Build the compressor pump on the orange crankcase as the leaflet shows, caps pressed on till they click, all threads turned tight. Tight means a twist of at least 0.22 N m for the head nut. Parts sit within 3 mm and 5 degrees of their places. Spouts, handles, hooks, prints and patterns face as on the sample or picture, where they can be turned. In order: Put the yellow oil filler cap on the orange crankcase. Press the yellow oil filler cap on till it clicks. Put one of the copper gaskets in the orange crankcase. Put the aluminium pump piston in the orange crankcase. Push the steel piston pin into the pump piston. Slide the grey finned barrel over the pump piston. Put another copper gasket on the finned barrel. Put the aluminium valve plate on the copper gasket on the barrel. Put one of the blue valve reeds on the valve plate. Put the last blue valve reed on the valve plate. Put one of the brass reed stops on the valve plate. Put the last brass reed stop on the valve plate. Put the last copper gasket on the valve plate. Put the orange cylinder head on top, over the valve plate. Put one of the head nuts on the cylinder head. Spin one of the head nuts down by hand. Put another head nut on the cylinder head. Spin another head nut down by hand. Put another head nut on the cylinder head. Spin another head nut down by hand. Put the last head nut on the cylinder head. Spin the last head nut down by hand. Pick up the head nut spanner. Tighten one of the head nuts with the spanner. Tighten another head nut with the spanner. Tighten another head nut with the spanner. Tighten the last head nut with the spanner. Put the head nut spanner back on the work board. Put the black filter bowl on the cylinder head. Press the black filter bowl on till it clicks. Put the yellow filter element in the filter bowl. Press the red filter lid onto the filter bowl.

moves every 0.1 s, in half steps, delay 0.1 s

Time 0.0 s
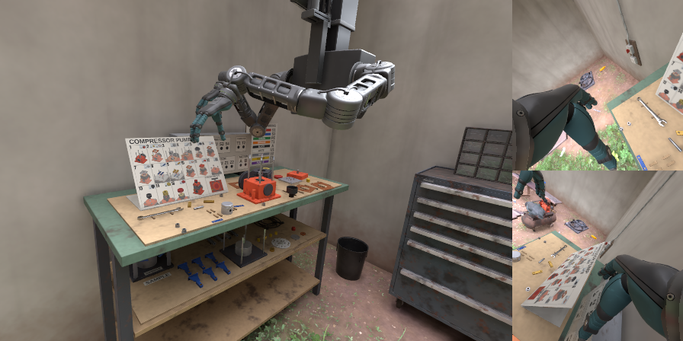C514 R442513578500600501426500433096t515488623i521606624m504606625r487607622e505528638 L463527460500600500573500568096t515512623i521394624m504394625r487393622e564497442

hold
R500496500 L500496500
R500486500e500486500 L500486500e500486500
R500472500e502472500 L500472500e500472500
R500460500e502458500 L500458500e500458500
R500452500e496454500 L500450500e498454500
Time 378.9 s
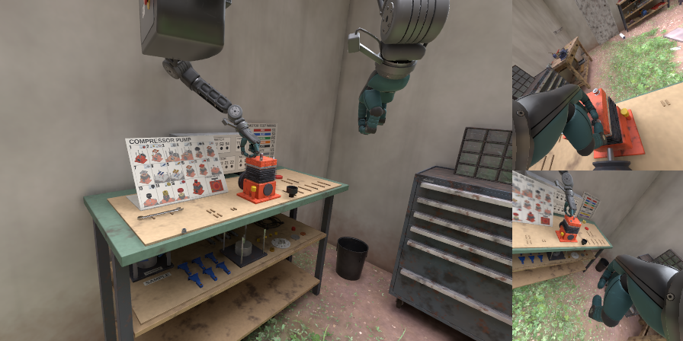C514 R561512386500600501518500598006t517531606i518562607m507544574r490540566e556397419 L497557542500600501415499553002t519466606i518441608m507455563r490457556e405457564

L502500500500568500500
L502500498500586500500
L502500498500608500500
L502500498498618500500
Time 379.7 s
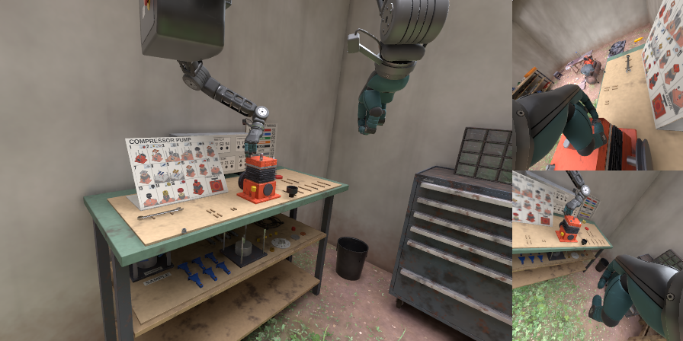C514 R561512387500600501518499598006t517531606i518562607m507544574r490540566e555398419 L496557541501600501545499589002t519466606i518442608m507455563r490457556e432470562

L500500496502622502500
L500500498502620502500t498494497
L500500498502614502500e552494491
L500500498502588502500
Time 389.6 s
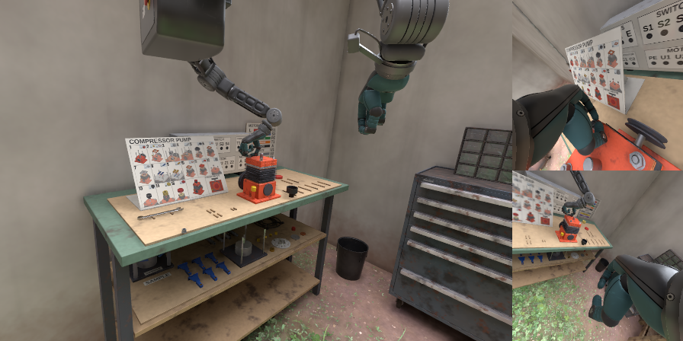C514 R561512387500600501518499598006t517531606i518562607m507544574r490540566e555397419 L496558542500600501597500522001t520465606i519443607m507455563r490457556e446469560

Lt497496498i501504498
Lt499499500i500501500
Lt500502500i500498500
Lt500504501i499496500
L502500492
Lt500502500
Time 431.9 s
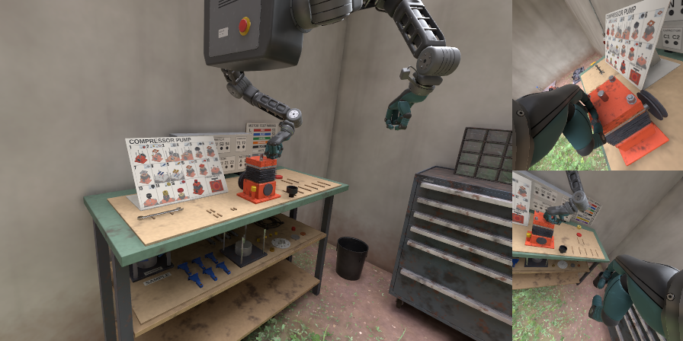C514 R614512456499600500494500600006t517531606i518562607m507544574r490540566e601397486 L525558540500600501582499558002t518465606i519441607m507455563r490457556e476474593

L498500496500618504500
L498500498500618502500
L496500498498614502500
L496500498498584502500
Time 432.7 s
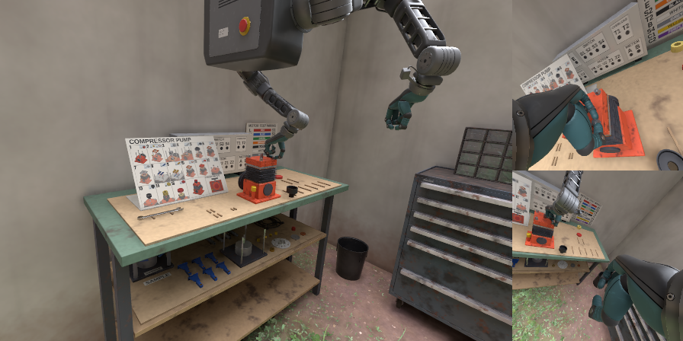C514 R614512455499600500494499600006t517531606i518562607m507544574r490540566e601397486 L525558540501600501589500455002t518466607i519442607m507455563r490457556e498469586

hold
Lt499496498i500503498
Lt500499500i500501500
Lt500502500i500498500
L496500496t500503500i500497500
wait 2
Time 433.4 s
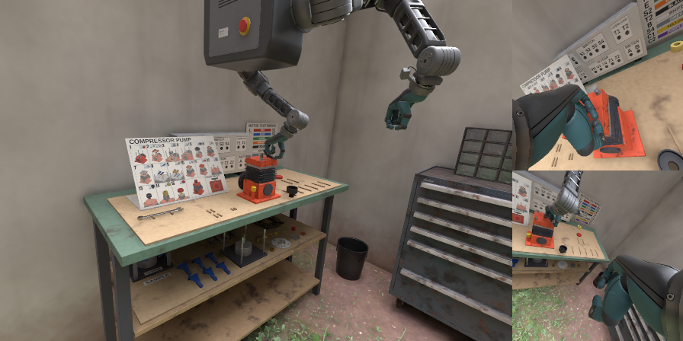C514 R614512456499600501494499600006t517531606i518562607m507544574r490540566e601397486 L525558540501600501589500454005t518468606i519440607m507455563r490457556e498469586

L500498500
L500486500
L500472500
L500456500e506472514
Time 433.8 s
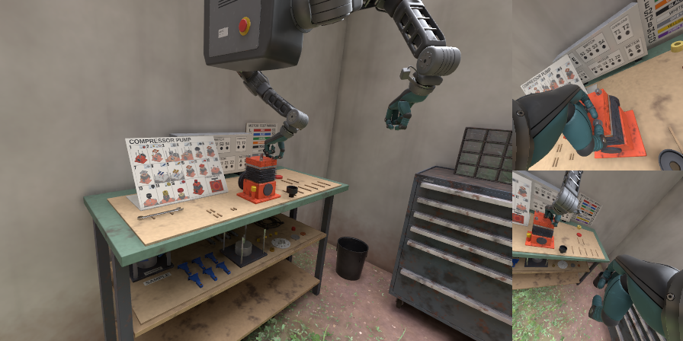C514 R614512455499600500494499600006t517531606i518562607m507544574r490540566e601397486 L525557540500600501589500454007t518469607i518439607m507455563r490457556e498469587

L500450500t500499500i500499500m500501505r500502505e512460518
L502456502m500500506r500503506e514462514
L500470502m500500506r500502507e512472508
L500486500m500500506r500500506e506484504
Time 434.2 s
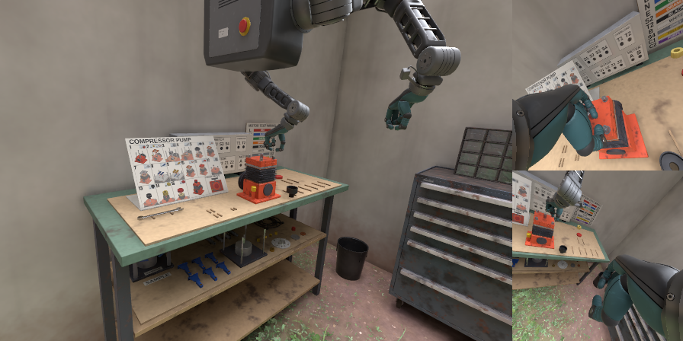C514 R614512456499600501494499600006t517531606i518562607m507544574r490540566e601398486 L525548540501600500589499454006t518469607i518438607m507456567r490459560e499462589

Lt499500500
Lm500501504
Lr500500501
B499500501
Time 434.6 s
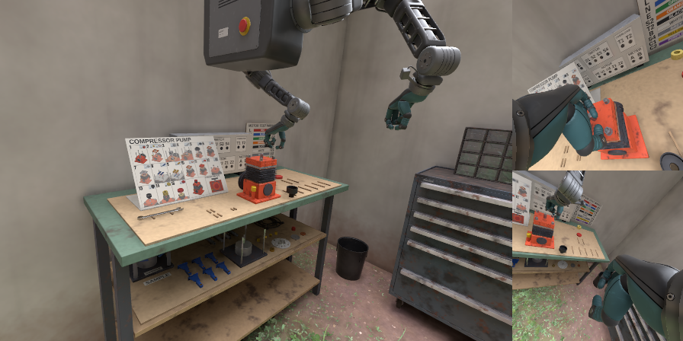C514 R614512455499600500494499600006t517531606i518562607m507544574r490540566e601397486 L525546540501600500589500454006t517468607i518438607m507456573r490459565e500460590

B498500504
B497500510
B496500518
B495500526
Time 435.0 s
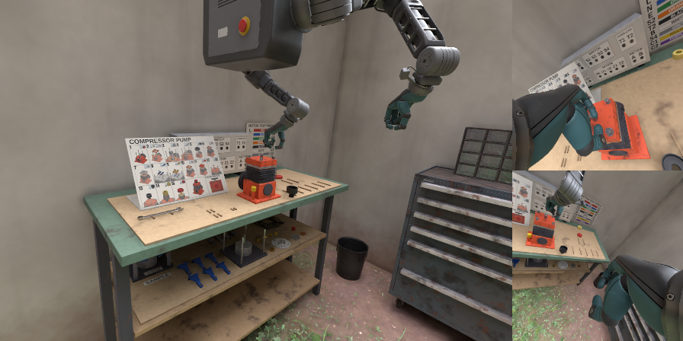C514 R613512456499600500493499600006t517531606i518562607m507544574r490540566e600397486 L524546539501600500589500455006t517468607i518438607m507457574r490460566e498460590

B493500533
B491500540
B489501546
B488502552
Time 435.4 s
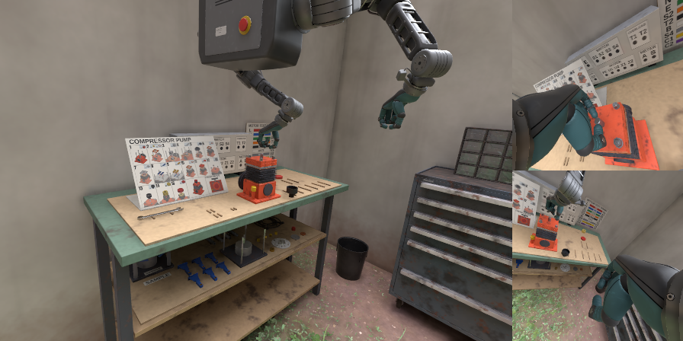C514 R612512467499600500482500598006t517531606i518562607m507544574r490540566e595397497 L514546540501600501594500465006t517468607i518438607m507457574r490460566e481460586

B486502558
B484502564
B482504569
B481506573
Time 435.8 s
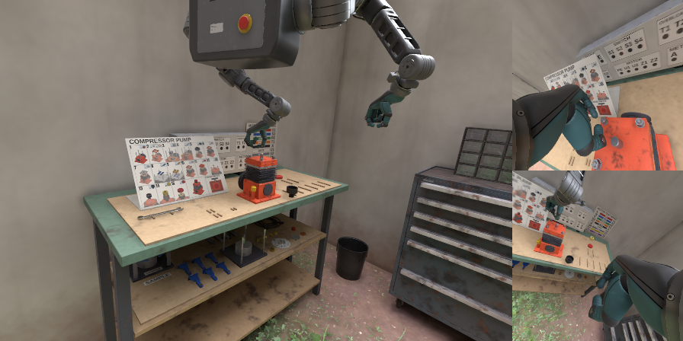C514 R608512481499600500468500595006t517531606i518562607m507544574r490540566e588397506 L501546539501600501598500479006t517468607i518438607m507457574r490460566e463460581

B480507577
B479508581
B478510584
B477512587
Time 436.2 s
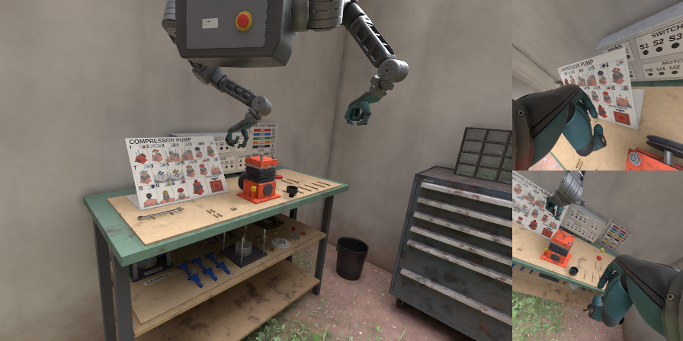C514 R594512503499600500446500584006t517531606i518562607m507544574r490540566e565397525 L476546533500600501600500503006t517468607i518438607m507457574r490460566e425460562

B477513588
B478515589
B479517590
B480519591
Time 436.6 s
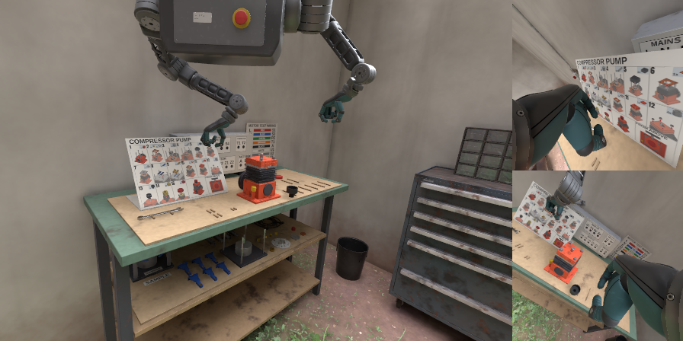C514 R572512522499600500427500568006t517531606i518562607m507544574r490540566e538397537 L450546522500600501596500528006t517468607i518438607m507457574r490460566e393460538

B481520590
B482520588
B484520587
B487521585
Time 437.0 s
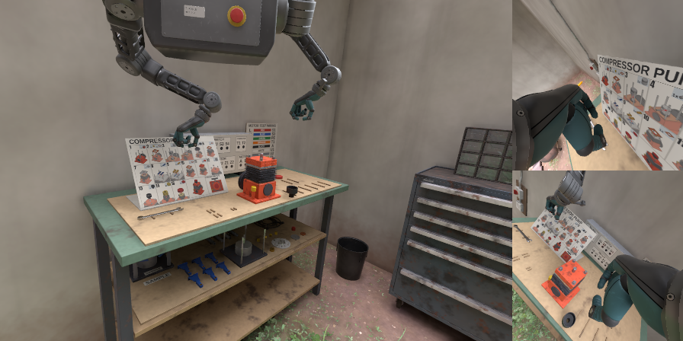C514 R547512536499600500413500550006t517531606i518562607m507544574r490540566e515397542 L428546508500600501587500549006t517468607i518438607m507457574r490460566e372460515

B489521582
B490520578
B492518574
B494517570
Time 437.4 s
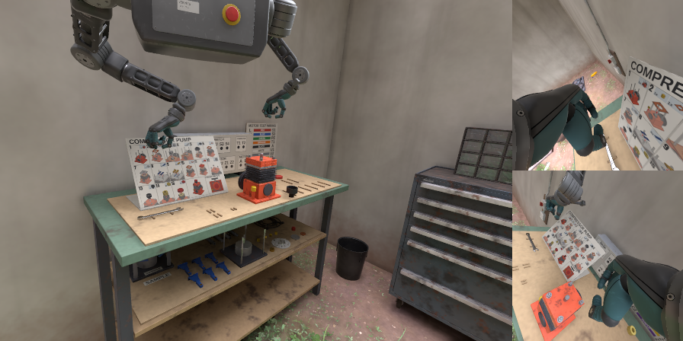C514 R517512546500600499404500529006t517531606i518562607m507544574r490540566e484397544 L408546491500600501574500568006t517468607i518438607m507457574r490460566e352460485

B495516565
B496515559
B497513553
B498512548
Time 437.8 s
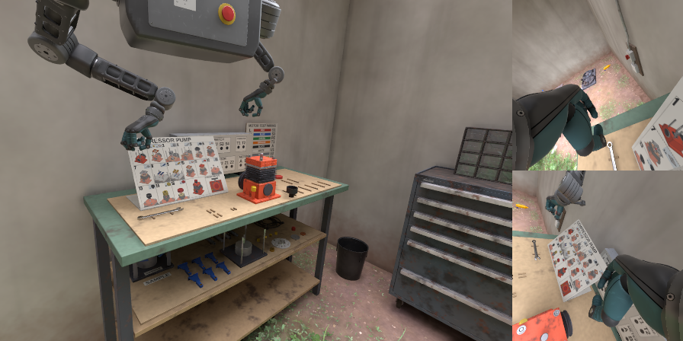C514 R489512550500600499400500508006t517531606i518562607m507544574r490540566e455397541 L393546474500600501558500581006t517468607i518438607m507457574r490460566e339460454

B499510542
B500508535
B500506527
B500504520
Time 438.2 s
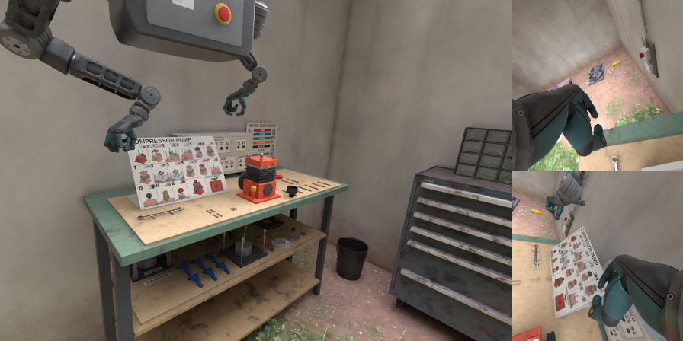C514 R474512551500600499400500498006t517531606i518562607m507544574r490540566e443397539 L386546465500600501549500587006t517468607i518438607m507457574r490460566e335460443

B500503513
hold
hold
hold
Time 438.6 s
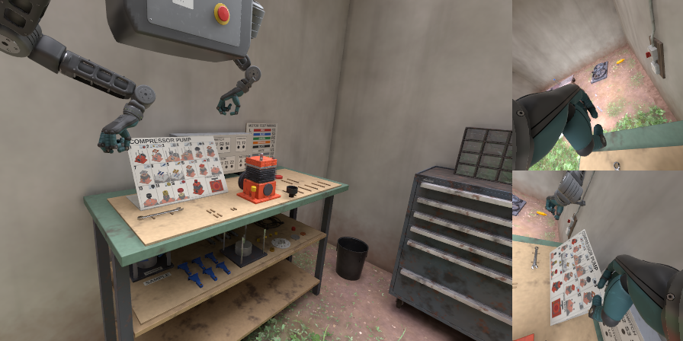C514 R468512551500600499400500494006t517531606i518562607m507544574r490540566e438397538 L384546462500600501546500589006t517468607i518438607m507457574r490460566e334460437

hold
hold
L504502504500490500500t500503500i499497501
L508504506500476500500
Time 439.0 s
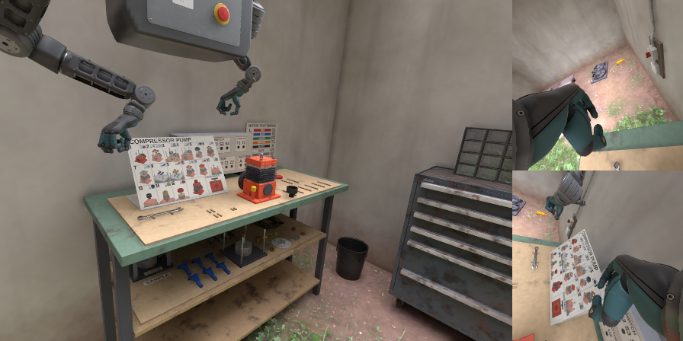C514 R468512551500600499400499494006t517531606i518562607m507544574r490540566e438397538 L384546462500600501546500589006t517468607i518438607m507457574r490460566e334460437

L514510510502460500500i499498500
L516514510502448500500
L516518508502440500500
L514520506500440500500
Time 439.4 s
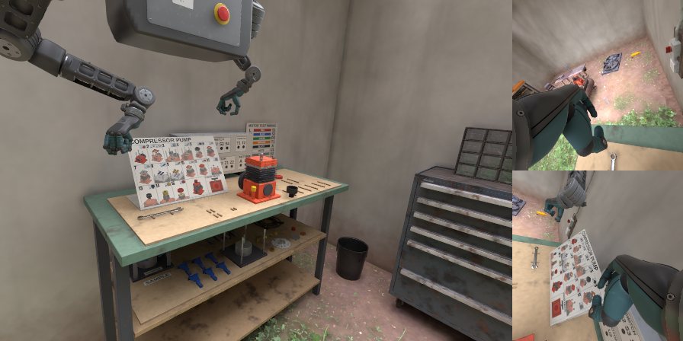C514 R468512551500600499400499494006t517531606i518562607m507544574r490540566e438397538 L387548464499600501522499598010t517471606i517435608m507457574r490460566e335464435

L516520504500440500500
L516520502500440500500
L514520502500440500500
L514522502500440498500e495516466
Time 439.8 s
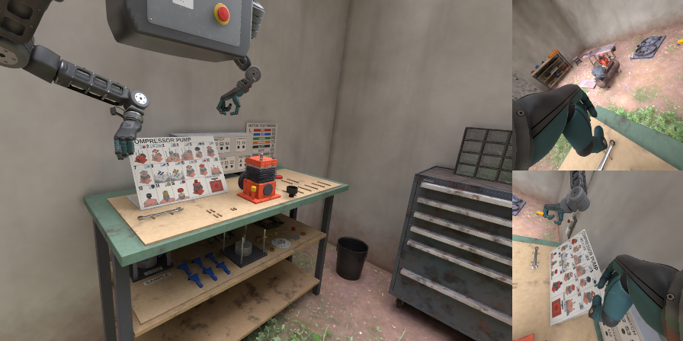C514 R468512551500600499400499494006t517531606i518562607m507544574r490540566e438397538 L390552465499600501474499597010t517471607i518435608m507457574r490460566e334470427

L516522502502440498500
L514522504502440500500
L516522502500442500500
L516522502500442500500
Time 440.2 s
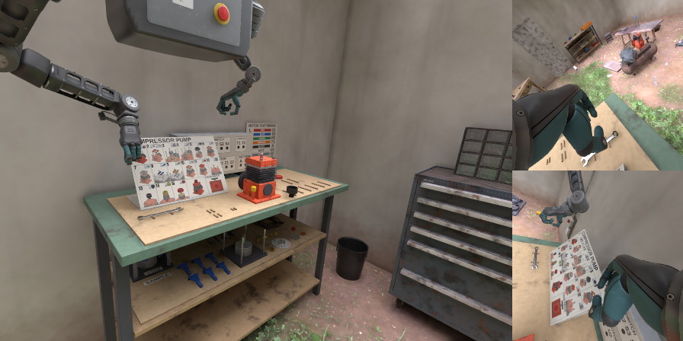C514 R468512551499600499400499494006t517531606i518562607m507544574r490540566e438397538 L393557465499600500436499577010t517471607i518435608m507457574r490460566e334474420

L516522502500440500500
L514522502502440500500
L514522502502440498500
L516524502500440498500e499510454
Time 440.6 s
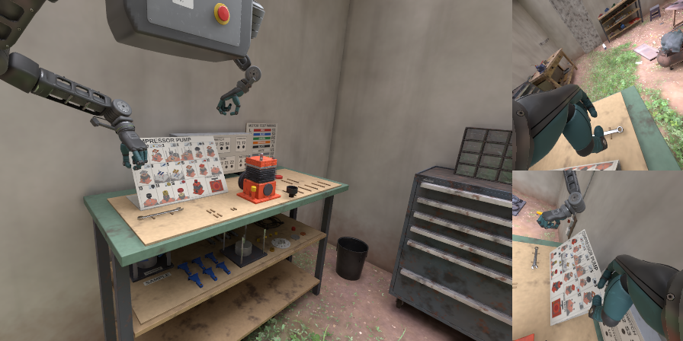C514 R468512551499600499400499494006t517531606i518562607m507544574r490540566e438397538 L395561466499600500413499549010t517471607i518435608m507457574r490460566e333476413

L516526502500440500500e501510458
L516526504502442500500e503510456
L514526502502442500500
L514526502500440500500
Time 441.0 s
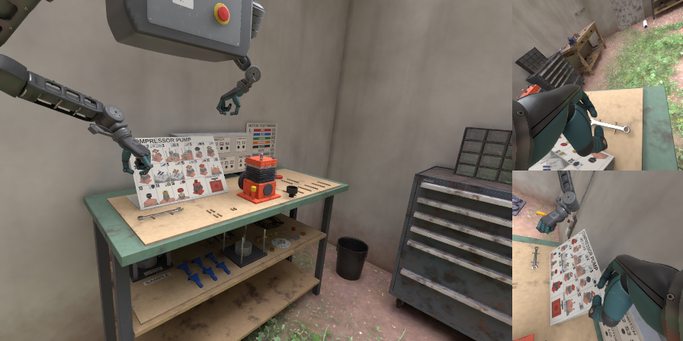C514 R468512551499600499400499494006t517531606i518562607m507544574r490540566e438397538 L399567466499600500400499503010t517471607i518435608m507457574r490460566e334479401

L514526502500440500500
L516526502502440500500
L516526502502440500500
L516526502500440500500
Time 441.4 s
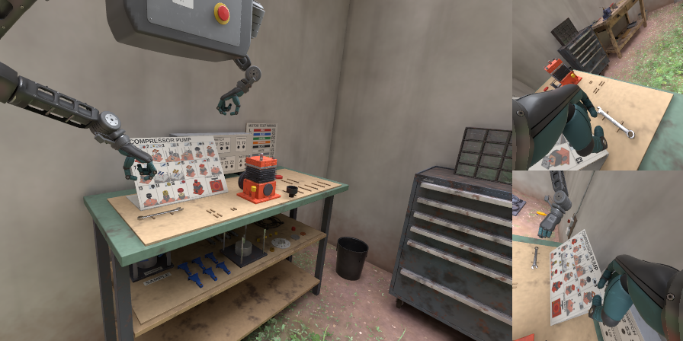C514 R468512551499600499400499494006t517531606i518562607m507544574r490540566e438397538 L401572467499600500408499462010t517471607i518435608m507457574r490460566e337483392

L516524504500440500500
L516526504500440500500
L516526502502440500500
L516526502502440500500
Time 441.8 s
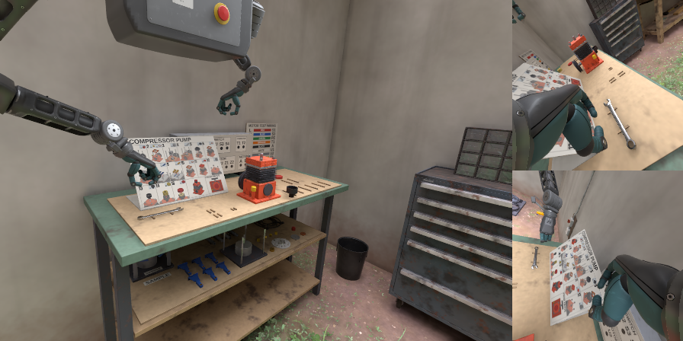C514 R468512551500600499400499494006t517531606i518562607m507544574r490540566e438397538 L404577467499600499428499431010t517471607i518435608m507457574r490460566e343488384

L516526502502438500500
L514528504500438502500
L514528504500438502500
L514528504500440502500
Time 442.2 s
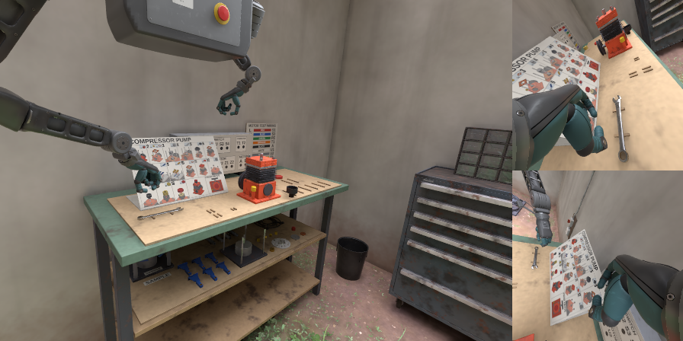C514 R468512551500600499400499494006t517531606i518562607m507544574r490540566e438397538 L407582468500600500463500407010t517471607i518435608m507457574r490460566e362497371

L514528502500440502500
L514528502500438502500
L514528502500438502500
L516530502500438502500e646502504
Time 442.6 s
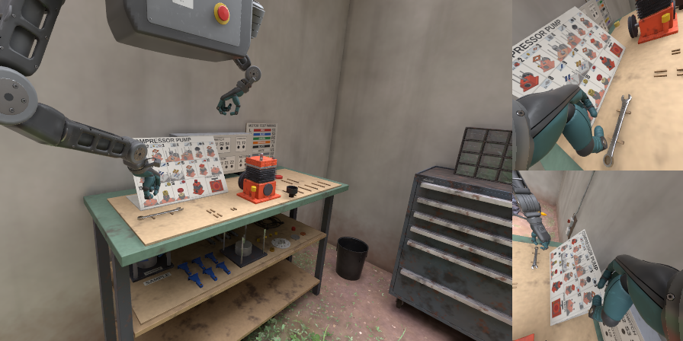C514 R468512551500600499400499494006t517531606i518562607m507544574r490540566e438397538 L410589468500600500510500401010t517471607i518435608m507457574r490460566e397503363

L516530502498440502500e624498519
L516530502498440500500e585500530
L514526502500446500500e547504533
L512522502500454502500e519508533
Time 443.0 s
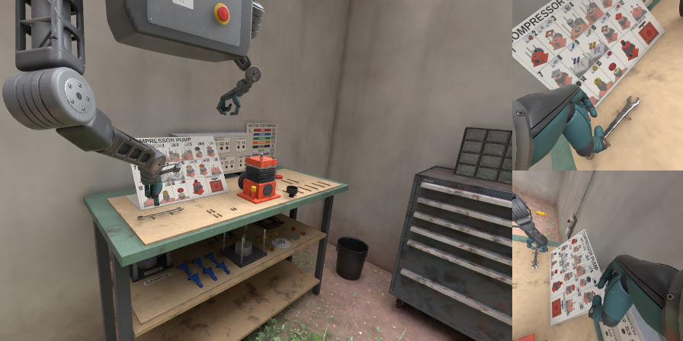C514 R468512551500600499400500494006t517531606i518562607m507544574r490540566e438397538 L414595467500600499550499413010t517471607i518435608m507457574r490460566e415503368

L508514502500468502500e507508526
L506508502500478500500e504506518
L502504500500488500500e502504510
L502502500
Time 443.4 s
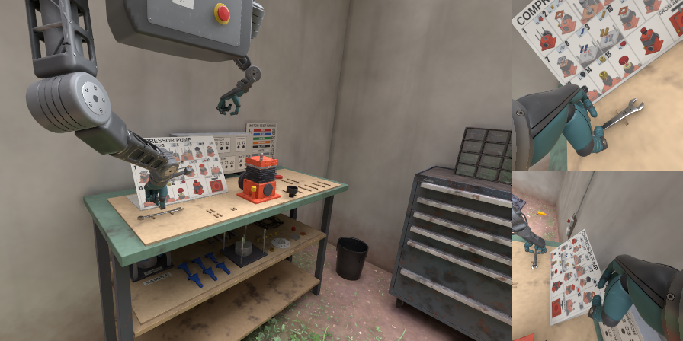C514 R468512551500600499400499494006t517531606i518562607m507544574r490540566e438397538 L415597467499600499567500426010t517471607i518435608m507457574r490460566e416504372

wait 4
L498500500
hold
hold
hold
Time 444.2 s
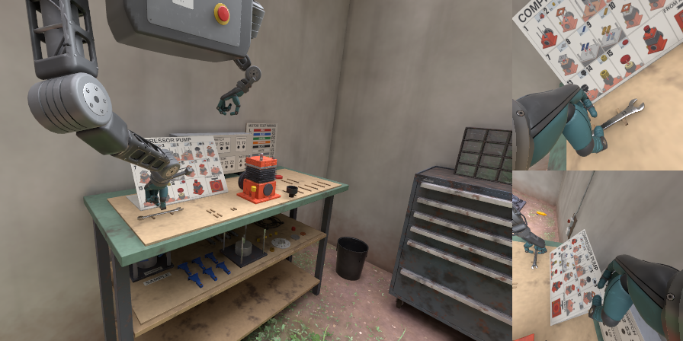C514 R468512551499600499400499494006t517531606i518562607m507544574r490540566e438397538 L415598468499600499568500426010t517471607i518435608m507457574r490460566e416504372

L504510506
L508520512500498500500
L510528514500496500500
L508532512
L504532506500498500500
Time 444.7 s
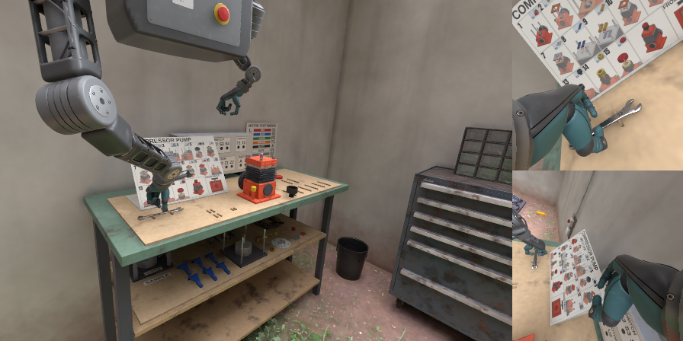C514 R468512551500600499400499494006t517531606i518562607m507544574r490540566e438397538 L416601470499600499569500427010t517471607i518435608m507457574r490460566e417505376

L502528504
L502518500
hold
hold
